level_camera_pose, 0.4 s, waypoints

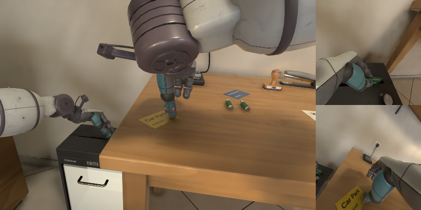R 55 179 448, 13 93 33, 35 -36 87, 53, tips 20 22 153, 30 96 155, 6 96 154. L -197 478 761, 64 76 -10, -1 -12 -99, 0, tips 22 -47 153, 30 -64 154, 6 -66 154. Camera 953, 2 40 92, 100 -5 0
R514545362513593533535464587053t500500500i500500500m500500500 L451620440564576490499488401000t500500500i500500500m500500500

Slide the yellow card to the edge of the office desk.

R505545373513593534535464587060t502494501 L451618440564576490499488401002t500502500i500496501m500498500
